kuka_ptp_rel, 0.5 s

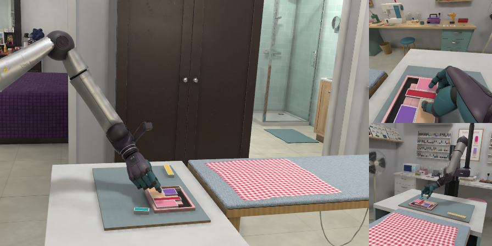R joints -9 64 -20 87 113 -34 6, 634 -202 67, 57 -24 -79, -37 -93 1, 20, tips 15 22 125, 15 71 125, 7 43 74, -10 40 66, -22 39 59. Torso joints 761. Base. Camera 20 -1380 604, 50 84 -23, 86 -50 6

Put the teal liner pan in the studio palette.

PTP_REL {A1 -2.97, A2 3.00, A3 -8.23, A4 9.24, A5 -6.54, A6 8.20, A7 16.81}
GRIP(19.7)
